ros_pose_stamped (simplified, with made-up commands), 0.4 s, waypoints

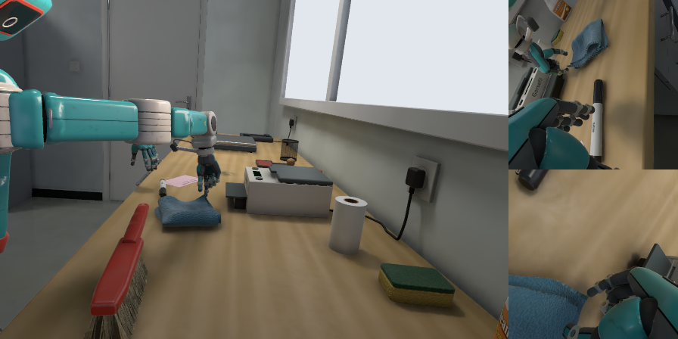R 459 -119 48, -40 -37 -84, 79 33 -52, 20, tips 10 10 82, 10 51 83, 4 29 48, -7 26 43, -14 26 39. L 440 126 63, 0 -1 -100, -9 100 0, 63, tips 10 8 81, 14 -68 82, 3 -70 83, -9 -70 81, -18 -67 68. Camera -61 -677 287, 77 60 -22, 63 -77 9
right_pose: {position: {x: 0.4593, y: -0.1193, z: 0.0483}, orientation: {x: -0.509, y: -0.813, z: 0.274, w: 0.074}}
right_gripper: {position: 0.0199}
right_thumb: {thumb_x: 0.0102, thumb_y: 0.0103, thumb_z: 0.0821}
right_index: {index_x: 0.0100, index_y: 0.0512, index_z: 0.0827}
right_middle: {middle_x: 0.0043, middle_y: 0.0291, middle_z: 0.0483}
right_ring: {ring_x: -0.0069, ring_y: 0.0265, ring_z: 0.0431}
right_little: {little_x: -0.0140, little_y: 0.0256, little_z: 0.0393}
left_pose: {position: {x: 0.4405, y: 0.1258, z: 0.0625}, orientation: {x: 0.044, y: -0.999, z: 0.003, w: 0.000}}
left_gripper: {position: 0.0634}
left_thumb: {thumb_x: 0.0099, thumb_y: 0.0080, thumb_z: 0.0812}
left_index: {index_x: 0.0140, index_y: -0.0683, index_z: 0.0825}
left_middle: {middle_x: 0.0028, middle_y: -0.0698, middle_z: 0.0826}
left_ring: {ring_x: -0.0085, ring_y: -0.0699, ring_z: 0.0805}
left_little: {little_x: -0.0185, little_y: -0.0671, little_z: 0.0682}

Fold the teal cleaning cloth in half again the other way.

right_pose: {position: {x: 0.4433, y: -0.1367, z: 0.0714}, orientation: {x: -0.614, y: -0.744, z: 0.232, w: 0.126}}
right_gripper: {position: 0.0192}
right_thumb: {thumb_x: 0.0100, thumb_y: 0.0106, thumb_z: 0.0821}
right_index: {index_x: 0.0101, index_y: 0.0514, index_z: 0.0828}
right_middle: {middle_x: 0.0043, middle_y: 0.0292, middle_z: 0.0485}
right_ring: {ring_x: -0.0070, ring_y: 0.0263, ring_z: 0.0430}
right_little: {little_x: -0.0137, little_y: 0.0256, little_z: 0.0395}
left_pose: {position: {x: 0.4402, y: 0.1252, z: 0.0626}, orientation: {x: 0.044, y: -0.999, z: 0.002, w: 0.000}}
left_thumb: {thumb_x: 0.0100, thumb_y: 0.0074, thumb_z: 0.0813}
left_index: {index_x: 0.0139, index_y: -0.0697, index_z: 0.0825}
left_middle: {middle_x: 0.0028, middle_y: -0.0699, middle_z: 0.0826}
left_ring: {ring_x: -0.0085, ring_y: -0.0702, ring_z: 0.0804}
left_little: {little_x: -0.0184, little_y: -0.0672, little_z: 0.0681}
